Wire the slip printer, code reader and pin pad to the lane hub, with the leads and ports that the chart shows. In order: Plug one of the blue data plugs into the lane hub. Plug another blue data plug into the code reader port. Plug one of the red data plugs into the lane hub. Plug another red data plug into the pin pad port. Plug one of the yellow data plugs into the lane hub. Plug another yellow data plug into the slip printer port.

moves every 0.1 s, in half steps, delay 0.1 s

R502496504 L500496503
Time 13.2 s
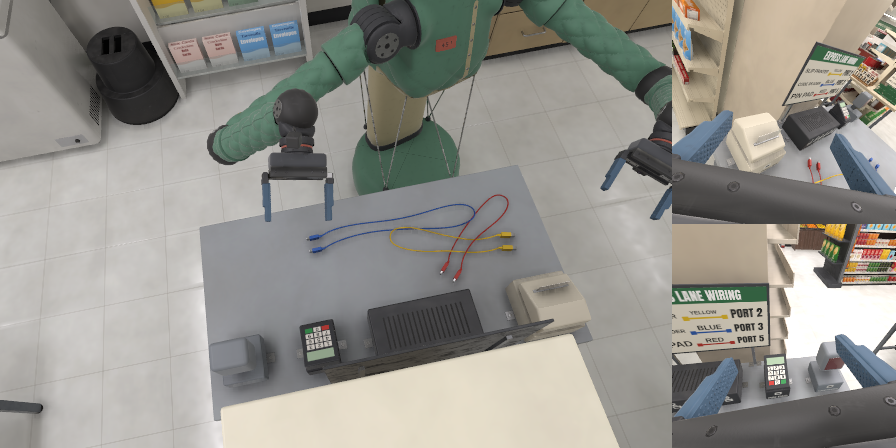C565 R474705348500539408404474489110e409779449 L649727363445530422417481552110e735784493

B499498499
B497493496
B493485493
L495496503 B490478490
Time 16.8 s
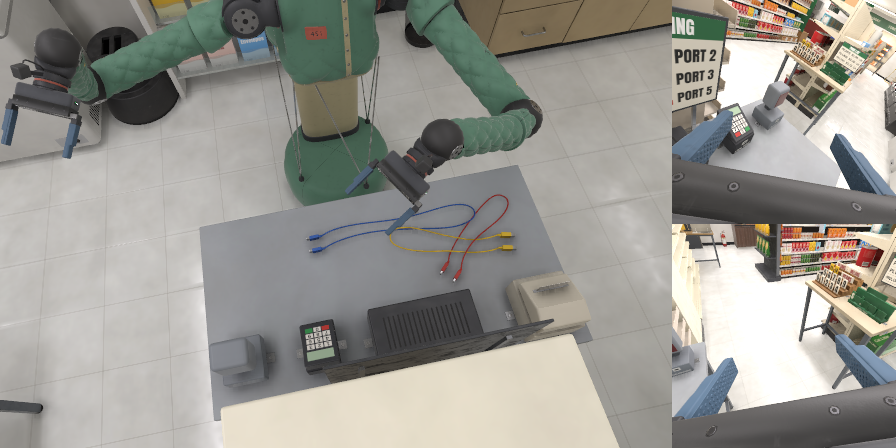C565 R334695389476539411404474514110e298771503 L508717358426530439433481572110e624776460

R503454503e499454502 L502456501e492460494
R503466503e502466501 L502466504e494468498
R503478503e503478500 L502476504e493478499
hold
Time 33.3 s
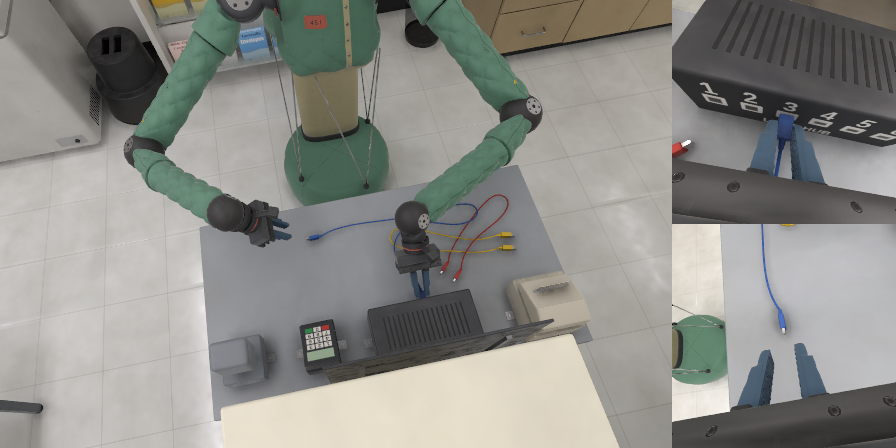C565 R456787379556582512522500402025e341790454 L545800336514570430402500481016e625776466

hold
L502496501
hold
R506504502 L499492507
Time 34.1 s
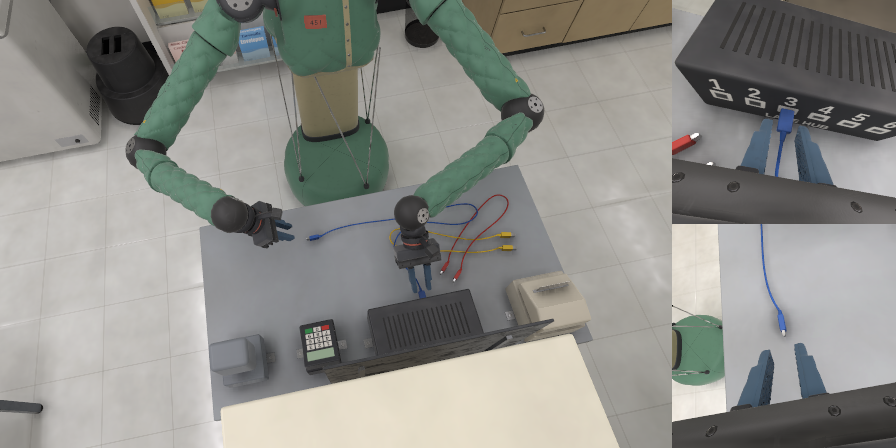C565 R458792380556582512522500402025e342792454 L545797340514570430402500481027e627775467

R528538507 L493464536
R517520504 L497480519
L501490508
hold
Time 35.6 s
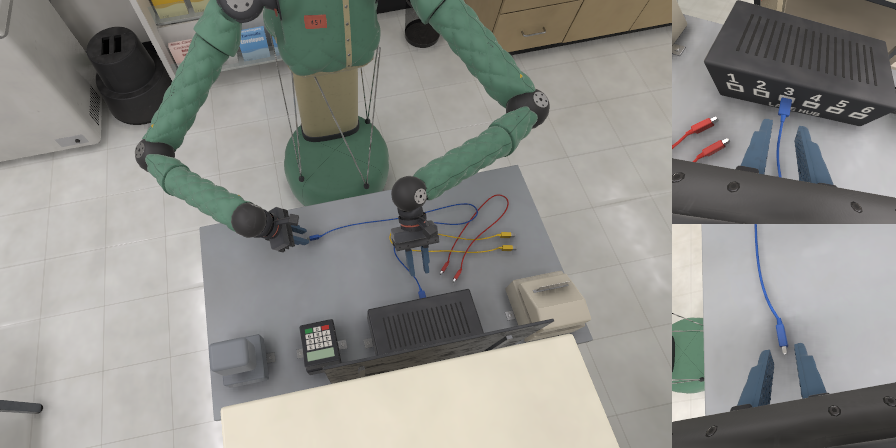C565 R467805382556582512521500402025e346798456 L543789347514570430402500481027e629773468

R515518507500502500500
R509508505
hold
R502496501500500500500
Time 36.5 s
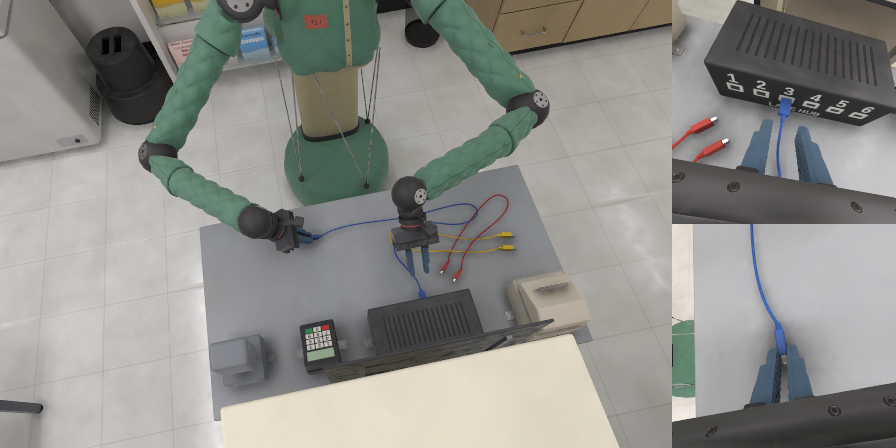C565 R469809382556582512520500402009e347800456 L543789347514570430402500481027e629773468

hold
R500490503 L495494503502502501500
R500478503 L482490503502504504500
R498462496497498497500 L461482504504508508500
R490452487492492494500 L435472506504516514500
R481450476486486488500 L414464509506520518500e465498471
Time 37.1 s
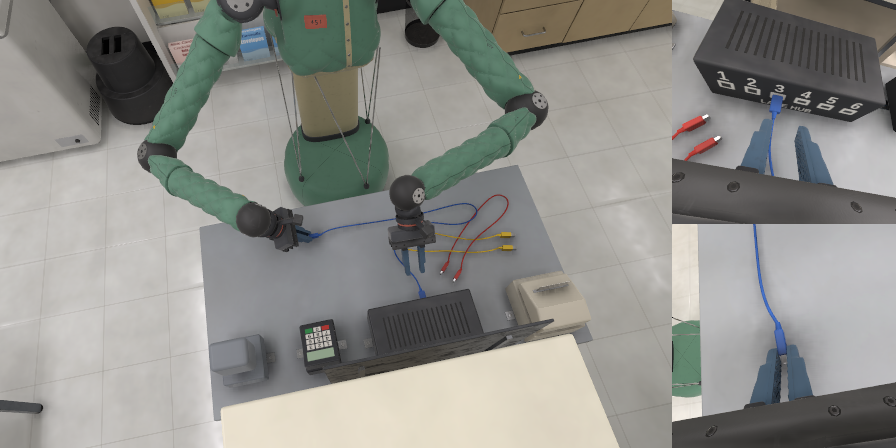C565 R469805382557582511520499402009e347799455 L539788347509571431401497484027e628773466

R474456465480482483500 L403460510509522520500e460496467
R471460460477480481500 L396456510511526522504e454498464
R469462459475480480500e506508499 L397458511511526522500e451502465
R470462457475480480500 L399456512508524522500e448504465
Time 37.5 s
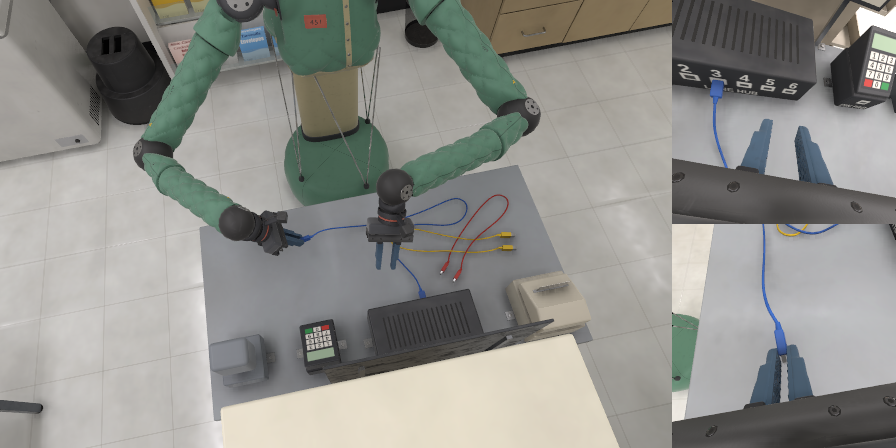C565 R463795374565576508532483407009e345796456 L517780349487575436401483501030e620772460

R472462459475480480500 L397456511508524522500
R471460460477480481500 L397456511508526522500
R469462462477478481500 L398456514508526522500
R468460460475478480500 L398454514509526523500
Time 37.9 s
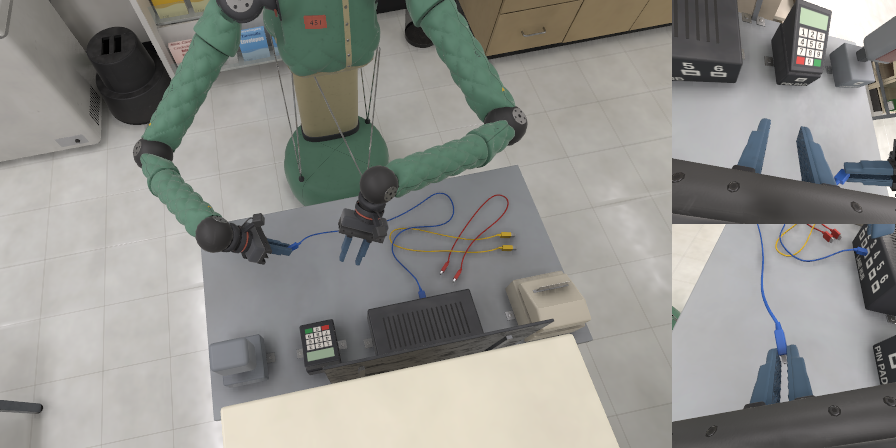C565 R456788365575566506541461418009e345797456 L495771351464575445407467517031e609772453

R471460460477480481500 L400454513511524522500
R471460460474480481500 L396458512509524523500
R469460462474480481500 L394468508508526522500
R469460462477480481500 L401488503508524522500
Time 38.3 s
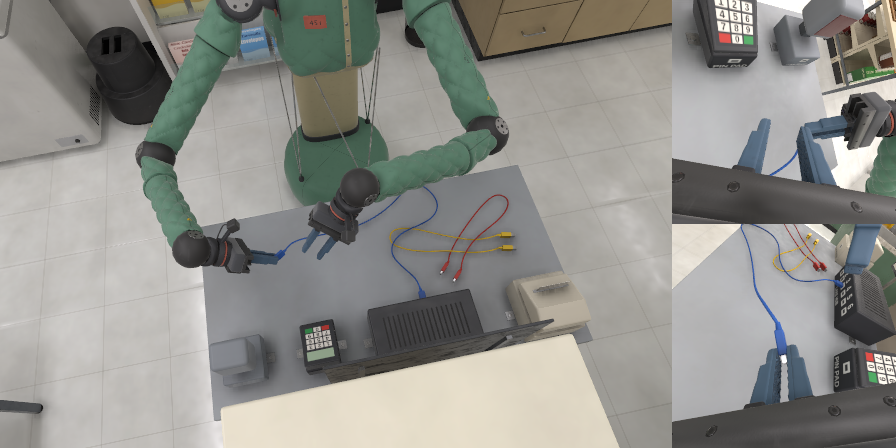C565 R450780357582557508546443432009e348797454 L474763353445572458417453529031e595773446

R473462464480482483500 L416510498506520518500
R480470473483484486500 L439520496504514514500
R487478484488490490500 L463518498504510508500
R494486495494496495500 L484508500
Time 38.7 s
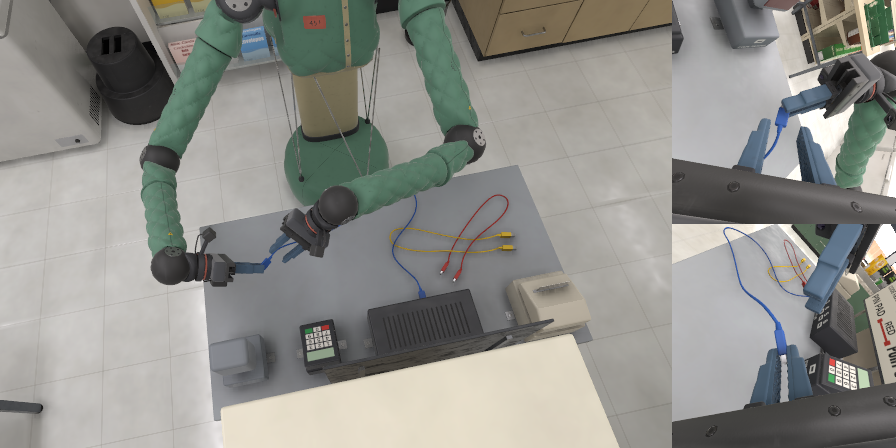C565 R442772347588546512545425451009e352797449 L452764352428564473431439539031e581777442

L496500502500502503500
L500498503
hold
hold
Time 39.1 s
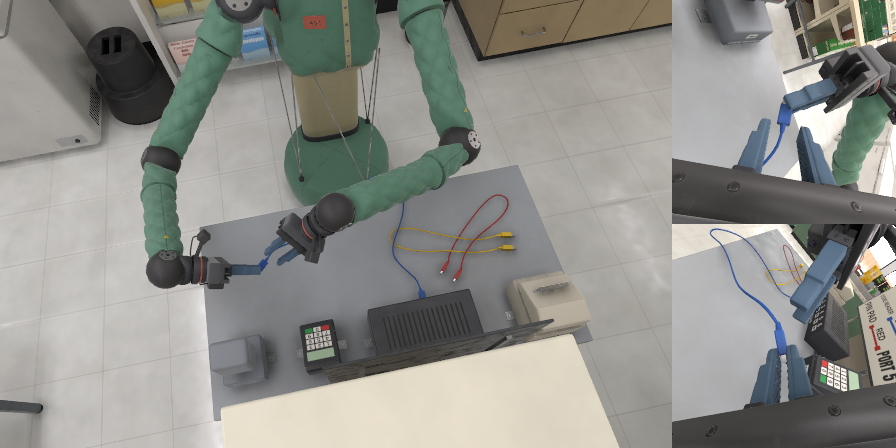C565 R441771346589544513544423454009e353797449 L450765352426563476434437540031e579779442

hold
hold
hold
hold
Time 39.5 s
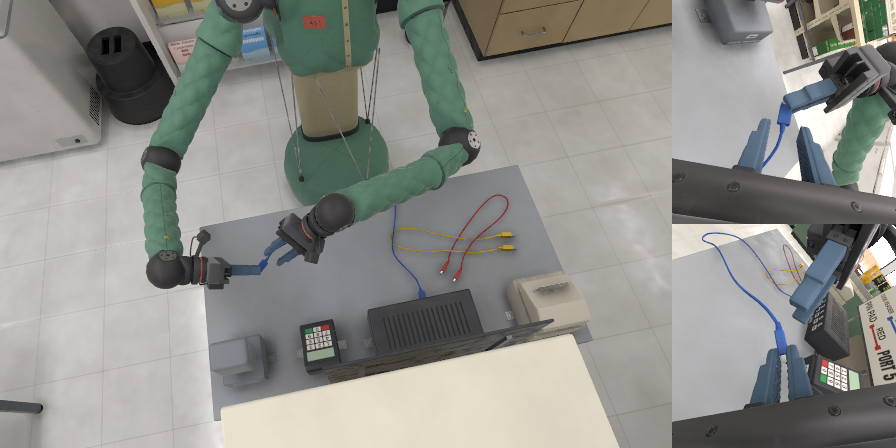C565 R441771346589544513544423454009e353797449 L450765351426563476434437540031e579779442

hold
hold
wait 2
L494500501
L487508500
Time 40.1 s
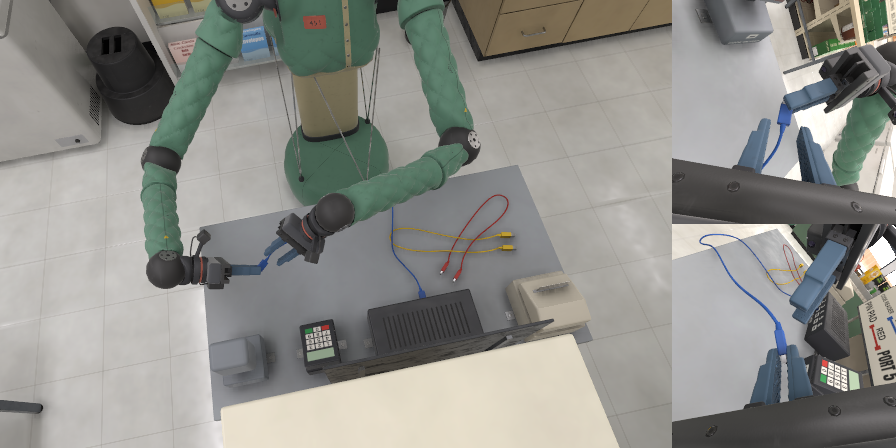C565 R441771346589544513544423454009e353797449 L450765352426563476433437540031e579779442

L481514497
L478516495
L480514496
L484510497
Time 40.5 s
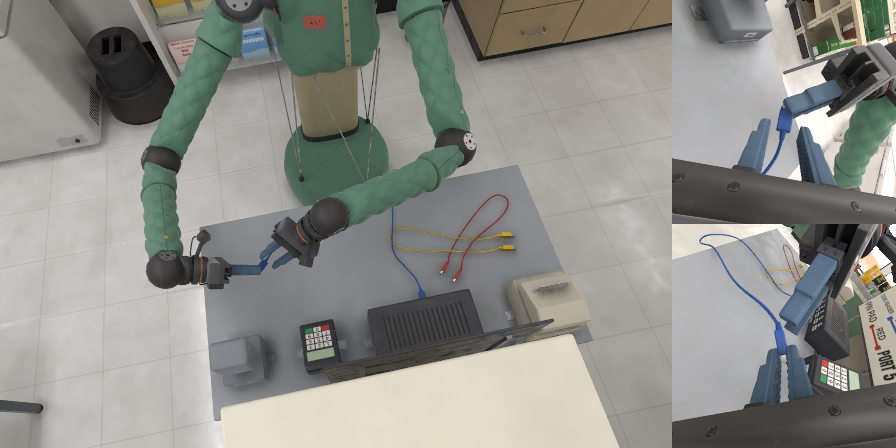C565 R441771346589544513544423454009e353797449 L446769350426563476433437540031e575780442

L494504501
L500498503
hold
L500496503500502500469
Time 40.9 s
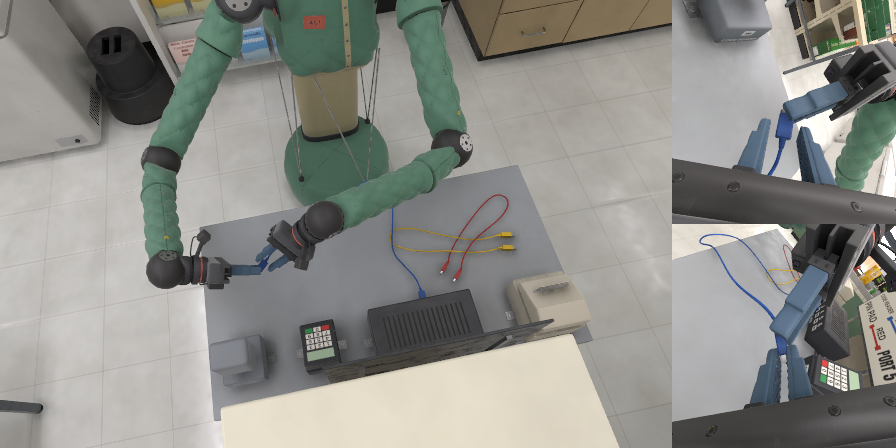C565 R441771346589544513544423454009e353797449 L444771350426563476434437540031e574780441

hold
hold
L503496503
R502496501499500502516
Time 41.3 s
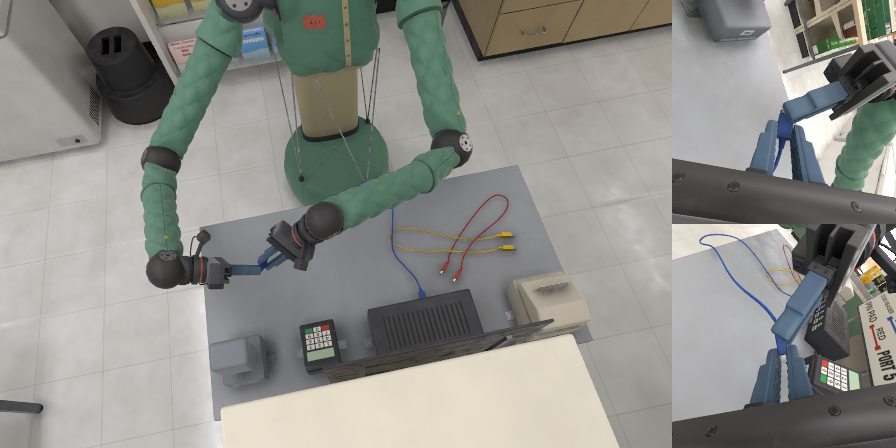C565 R441771346589544513544423454009e353797449 L443771350426563477434437541016e573780441

hold
hold
hold
R500496503
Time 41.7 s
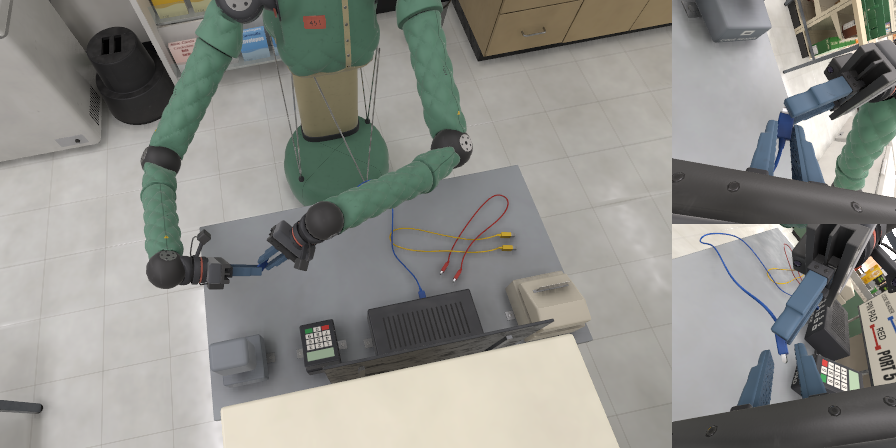C565 R441771346589544512545423454025e353796449 L444771350426563477434437541016e573780441

R490490502
R477484499
R453474497501502498500
R433468496504506498500 L500496503
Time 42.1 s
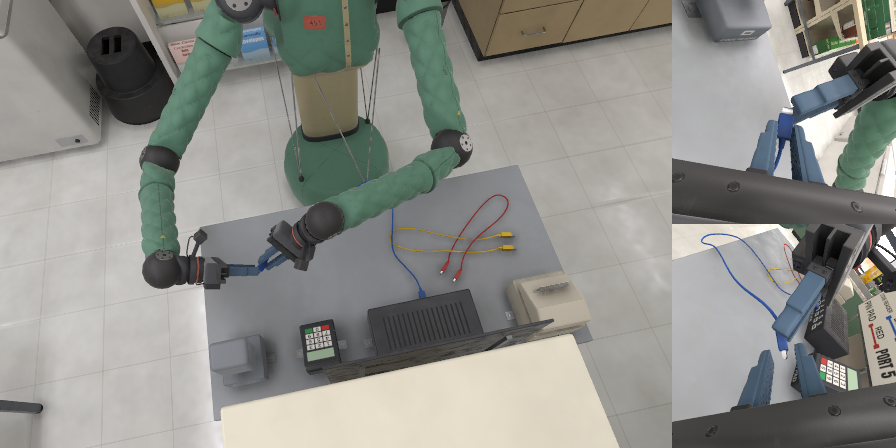C565 R439770346589545512545423454025e352795449 L444771350426563477434437541016e573780441

R416472495510516500500 L496500499498496499500
R413482498517524501500 L491504492497492495500
R409484500520528501500e460488529 L486514483495486488500
R410486498520530501500 L478520474493478481500
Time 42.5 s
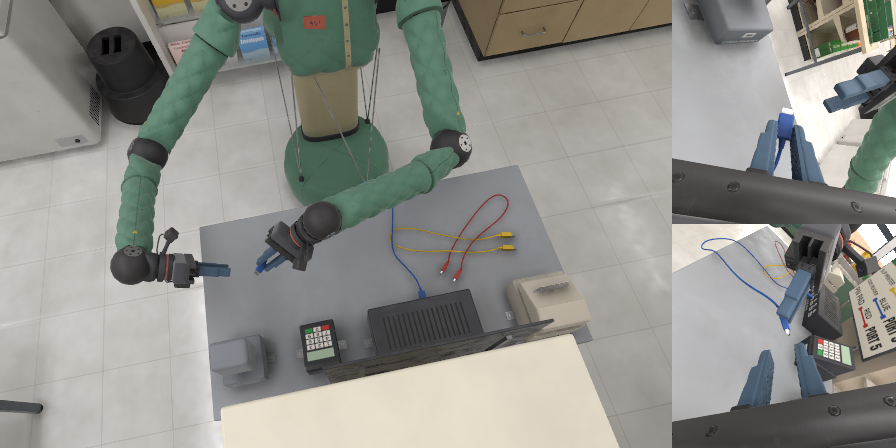C565 R421765344590544506539427444025e342791454 L442772349428564474432439539016e572779441

R410486498520530501500 L474522468489474478500
R409486500520530501500 L471524466489472478500
R409486500520530501500 L471526466489472475500
R410484498517530501500 L473524467489472475500
